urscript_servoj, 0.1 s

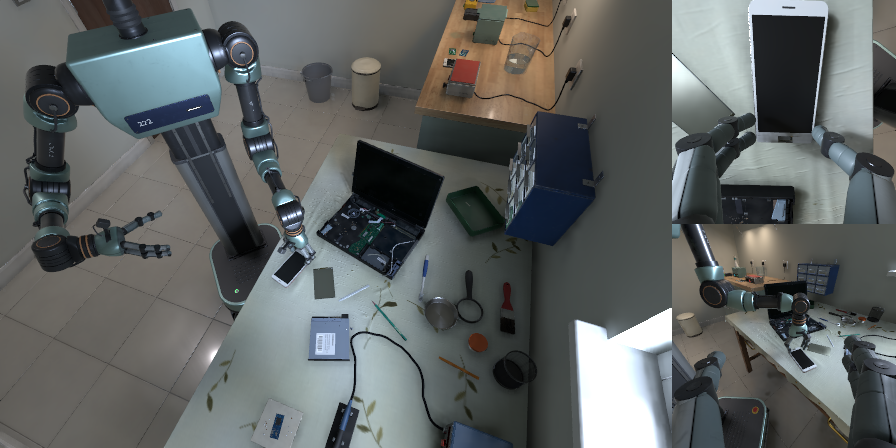R joints -7 35 113 108 -83 11, 368 -144 1083, -4 96 -28, 100 6 5, 126, tips 0 -75 146, 12 74 147, -12 74 147. L joints 0 -4 89 -4 -88 27, 419 209 784, 1 0 -100, -89 -46 -1, 62, tips 0 40 146, 12 -39 147, -12 -39 147. Torso joints 825. Camera 1062 112 1804, -56 21 -80, 42 91 -5
servoj([-0.1276, 0.6188, 1.9711, 1.8799, -1.4476, 0.1935]) # right
rq_move(0) # right
set_thumb([0.000, -0.075, 0.146]) # right
set_index([0.012, 0.074, 0.147]) # right
set_middle([-0.012, 0.074, 0.147]) # right
servoj([0.0010, -0.0769, 1.5530, -0.0731, -1.5445, 0.4795]) # left
rq_move(130) # left
set_thumb([0.000, 0.040, 0.146]) # left
set_index([0.012, -0.039, 0.147]) # left
set_middle([-0.012, -0.039, 0.147]) # left
set_torso([0.825])

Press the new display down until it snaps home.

servoj([0.0051, -0.0746, 1.5485, -0.0260, -1.5270, 0.4872]) # left
rq_move(177) # left
set_thumb([0.000, 0.028, 0.146]) # left
set_index([0.012, -0.026, 0.147]) # left
set_middle([-0.012, -0.027, 0.147]) # left
